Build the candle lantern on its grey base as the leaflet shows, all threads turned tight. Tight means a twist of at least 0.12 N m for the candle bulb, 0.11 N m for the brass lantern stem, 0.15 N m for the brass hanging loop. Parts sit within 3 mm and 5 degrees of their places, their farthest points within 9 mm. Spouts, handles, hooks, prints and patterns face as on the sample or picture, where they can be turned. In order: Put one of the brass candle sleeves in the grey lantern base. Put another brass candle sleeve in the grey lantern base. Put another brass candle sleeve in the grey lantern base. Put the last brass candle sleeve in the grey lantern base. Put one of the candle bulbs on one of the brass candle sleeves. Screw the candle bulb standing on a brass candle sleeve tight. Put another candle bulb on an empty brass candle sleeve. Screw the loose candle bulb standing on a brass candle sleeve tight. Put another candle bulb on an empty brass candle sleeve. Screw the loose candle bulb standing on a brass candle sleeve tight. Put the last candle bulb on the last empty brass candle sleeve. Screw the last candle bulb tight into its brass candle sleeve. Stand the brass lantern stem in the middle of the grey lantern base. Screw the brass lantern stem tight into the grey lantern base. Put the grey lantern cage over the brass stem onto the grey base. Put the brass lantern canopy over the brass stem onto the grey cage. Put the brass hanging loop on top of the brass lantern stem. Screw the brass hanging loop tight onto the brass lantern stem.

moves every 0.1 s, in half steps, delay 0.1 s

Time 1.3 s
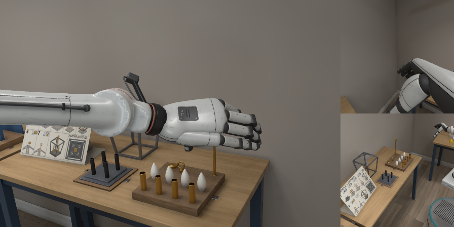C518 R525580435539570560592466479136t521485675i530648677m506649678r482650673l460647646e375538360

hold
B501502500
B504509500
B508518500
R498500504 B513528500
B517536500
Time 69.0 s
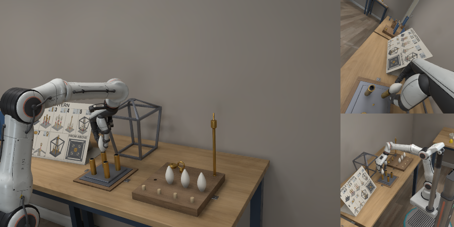C518 R414646594500600500433500575019t521538676i522595678m509563599r486558588l469557579e385568486

Rt481507500i518493500
Rt483510500i516491500
Rt493511499i507490499
Rt504512499i498488498
Rt510513498i493486496
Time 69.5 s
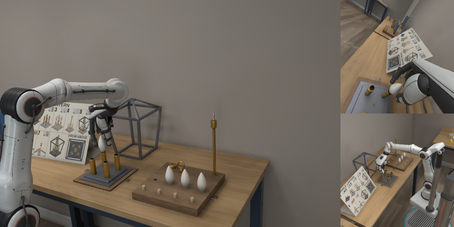C518 R414645594500600499433500575004t500549676i542585678m509563599r486558588l469557579e385568486

Rt511508500i493490497
Rt511507500
Rt512506499i494491496
Rt513507498i493491496
Rt514507498i492491496
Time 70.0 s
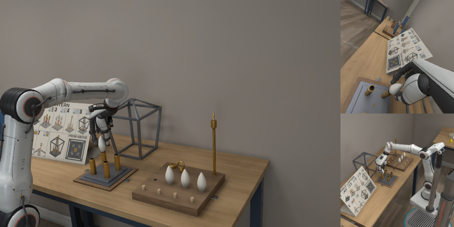C518 R414645594500600499433500575003t505549676i538585678m509563599r486558588l469557579e385568486

Rt515508497i491491496
Rt515510497i491489496
Rt514511496i492488496
Rt511513496i494487496
Rt504499499i495500499
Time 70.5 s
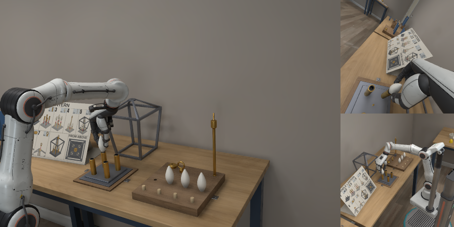C518 R414646594500600500433500574013t520543677i523591678m509562599r486558588l469557579e385568486

Rt501497500i498503500
Rt500495500i500504500
Rt497496500i503503500
Rt489499500i510500500
Rt483505500i517495500
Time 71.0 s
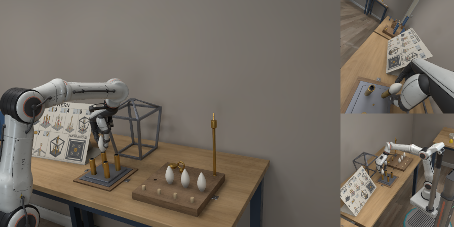C518 R414646594500600499433500575020t519538676i523596678m509563599r486558588l469557579e385568486

Rt482510500i518491500
Rt489510499i511490499
Rt499511499i501489498
Rt508513499i494487497
Rt510513499i492487497
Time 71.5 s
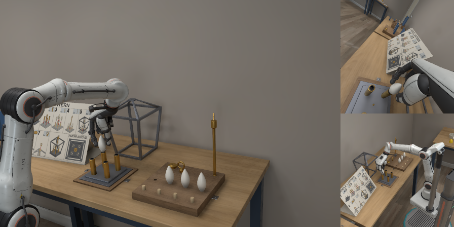C518 R414645594500600499433500575001t501550676i542583677m509563599r486558588l469557579e385568486

R500500498t511507500i494491498
Rt512506499i494492497
Rt513506498i494492496
Rt513507498i492492496
Rt514508497i492491496
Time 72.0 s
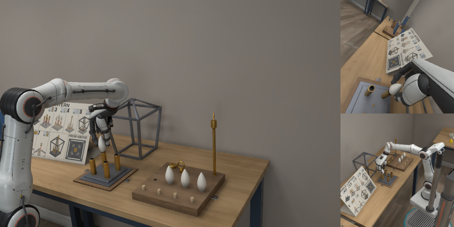C518 R414645594500600500433500575005t507548676i537586678m509563599r486558588l469557579e385568486

Rt514509497i491490496
Rt514511496i492489496
Rt513513496i494488496
Ri496487496
Rt503498500i497502500
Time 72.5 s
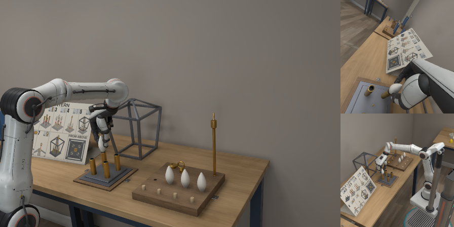C518 R414646594500600500433500574013t521542676i523591678m509563599r486558588l469557579e385568486

Rt501495500i499505500
Rt498495500i501505500
Rt492498500i507502500
Rt484503500i514497500
Rt481508500i518492500
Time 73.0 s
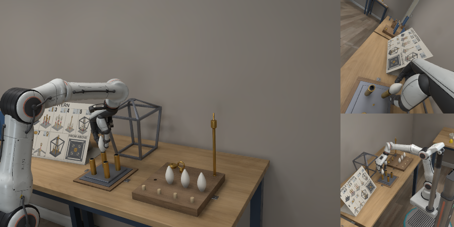C518 R414646594500600499433500575020t517538676i526596678m509563599r486558588l469557579e385568486

Rt485510500i514490500
Rt495511499i505490499
Rt505512499i497488498
Rt511513498i493487496
Rt512508500i494490497
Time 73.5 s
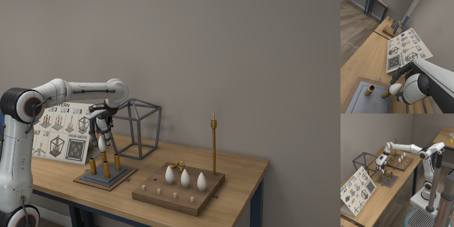C518 R414646594500600499433500575000t502551676i540583678m509563599r486558588l469557579e385568486

Rt511507500i494491497
Rt512506499i493491497
Rt513507498i492491496
Rt514507497i492491496
Rt515509497i492490496
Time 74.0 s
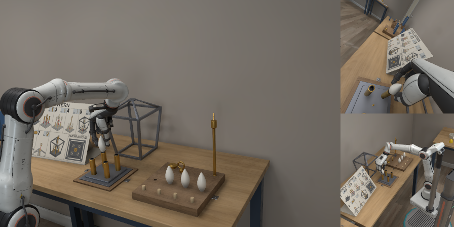C518 R414646594500600499433500575007t507547677i535587679m509563599r486558588l469557579e385568486

Rt514510496i492489495
Rt514512496i493488496
Ri495487496
Rt505499500i496501500
Rt502496500i498503500
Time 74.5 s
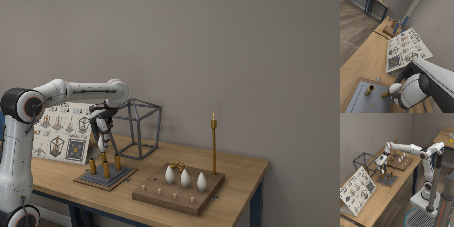C518 R414646594500600500433500574013t520542676i522591678m509562599r486558588l469557579e385569487

Rt501495500i500504500
Rt496497500i504503500
Rt488501500i512499500
Rt481506500i517494500
Rt482510499i517491499
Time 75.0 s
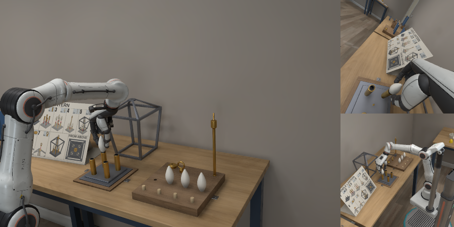C518 R414646594500600499433500575019t513539677i530595679m509563599r486558588l469557579e385568486

Rt491510499i509490499
Rt501511499i499489498
Rt509513499i493487497
Rt510512499i493487497
Rt511507500i494491498
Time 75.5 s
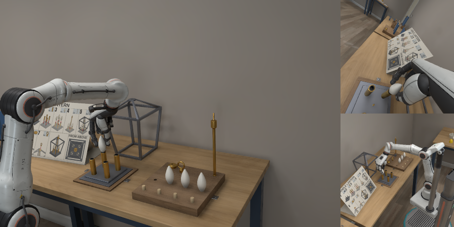C518 R414646594500600499433500575000t502551676i540583678m509563599r486558588l469557579e385568486

Rt512506499i494492497
Rt513506498i493492496
Rt513507498i492492496
Rt514508497i491491496
Rt515510497i492490496
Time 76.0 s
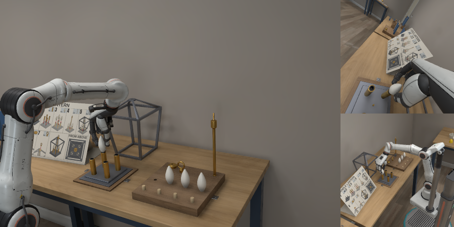C518 R414646594499600499433500575009t510545676i532589679m509563599r486558588l469557579e385568486

Rt514511496i493488496
Rt512513496i495487496
Ri497487496
Rt502497500i497502500
Rt500495500i499505500
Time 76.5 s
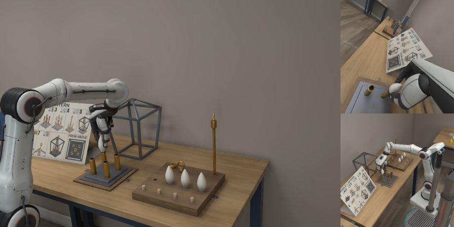C518 R414646594500600500433500575014t522542676i522592678m509563599r486558588l469557579e385568487

Rt498495500i502504500
Rt491498500i509501500
Rt483504500i515496500
Rt481509500i518492500
Rt487510499i512491499
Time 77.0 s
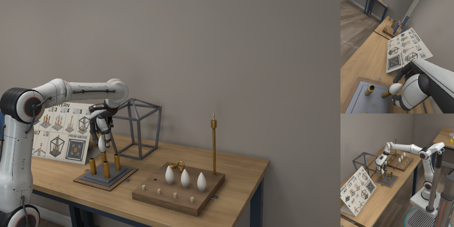C518 R414646594500600499433500575017t509540677i534593679m509563599r486558588l469557579e385568486

Rt497511499i503490498
Rt506512499i495488497
Rt511513499i493487497
Rt511507500i494491498
Rt511506499
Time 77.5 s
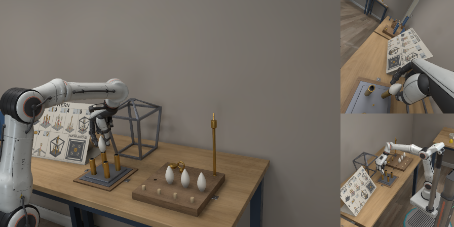C518 R414646594500600499433500575000t503551676i539583678m509563599r486558588l469557579e385568486

Rt512506499i494492497
Rt513507498i493492496
Rt514508498i491492496
Rt515509497i491491496
R500500496t515510496i492490496
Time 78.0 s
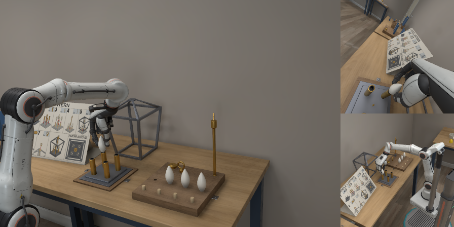C518 R414646594499600499433500575009t510546677i532588678m509563599r486558588l469557579e385568486

Rt513512496i493488496
Rt511513496
Rt504498500i497501500
Rt501495500i499504500
Ri500505500
